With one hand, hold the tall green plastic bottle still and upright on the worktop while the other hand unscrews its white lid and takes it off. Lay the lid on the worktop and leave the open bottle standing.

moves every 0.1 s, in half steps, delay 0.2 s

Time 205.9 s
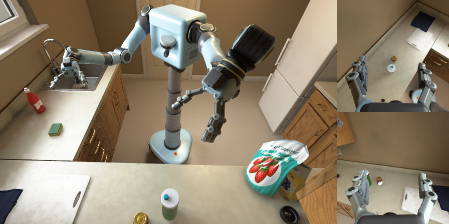C545 R396613398526514404404500474104e428633510 L513581318441571462445500584104e554595399

R500522500e500524500 L499522501e500524500
R501526501e500530500 L499526501e500530500
R501534501e500538500 L501534501e500538500
R500540503e500542500 L501540501e500542500
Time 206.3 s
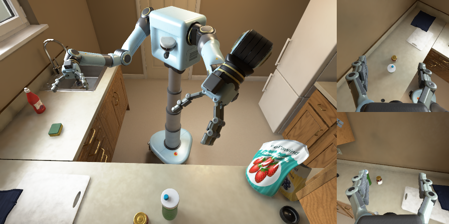C545 R396616398526514404404500474104e428636510 L513585318441571462445500584104e554599399

R499546501e501544501 L501546501e503548500
R500552500e501546501 L500550500e506552500
R501548501e503546500 L500546500e503548500
R501542501e503544500 L500542503e503546500
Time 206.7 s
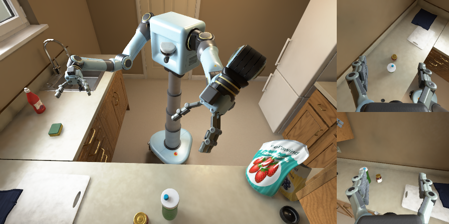C545 R396625398526514404404500474104e428645510 L513594318441571462445500584104e555608399

R501538501e500540500 L500540503e503542500
R501536501e500538500 L501536501e500538500
R499536501e500538500 L501536501e500538500
R499536501e499540499 L500538503e500540500
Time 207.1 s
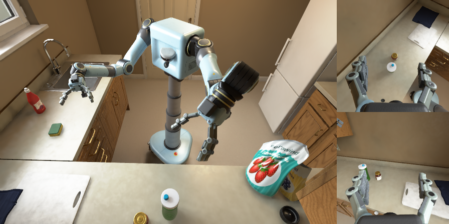C545 R396635398526514404404500474104e428655510 L513604318441571461445500584104e555618399

R500538500e500542500 L499540501e500542500
R501542501e501544499 L500542500e500544500
R501540501e501544499 L501540501e500542500
R501542501e500544500 L501540501e500544500
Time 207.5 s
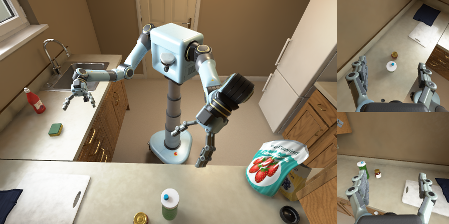C545 R396644398526514404404500474104e428663510 L513613318441571462445500584104e555626399

R500540500e500542500 L501538501e500542500
R499542501e500544500 L500542500e501544499
R500540503e500544500 L499542501e500544500
R501540501e501544499 L499540501e500542500
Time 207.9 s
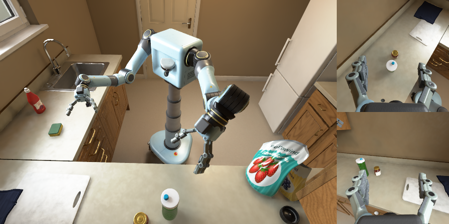C545 R396653398526514404404500474104e428673510 L513622318441571462445500584104e555636398

R500538500e500542497 L501538501e500540500
R500542500e499544499 L501540501e501544499
R501542501e500546500 L501542501e501544499
R501540501e501544499 L500540500e500542497
